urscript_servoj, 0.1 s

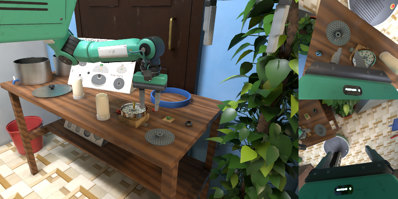R joints -21 128 9 142 -79 53 -121, 357 -322 1118, 1 -1 -100, 0 -100 1, 110. L joints 39 15 -72 102 -138 99 103, 434 -14 853, -1 0 -100, -49 87 1, 43. Torso joints 762. Camera -37 -487 1167, 65 65 -39, 71 -70 1
servoj([-0.3732, 2.2352, 0.1636, 2.4789, -1.3825, 0.9299, -2.1091]) # right
rq_move(0) # right
servoj([0.6746, 0.2664, -1.2509, 1.7737, -2.4065, 1.7293, 1.8033]) # left
rq_move(155) # left
set_torso([0.762])

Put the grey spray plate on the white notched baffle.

servoj([-0.3735, 2.2357, 0.1646, 2.4797, -1.3823, 0.9294, -2.1080]) # right
servoj([0.6602, 0.1514, -1.2967, 1.6384, -2.4603, 1.6758, 1.8153]) # left
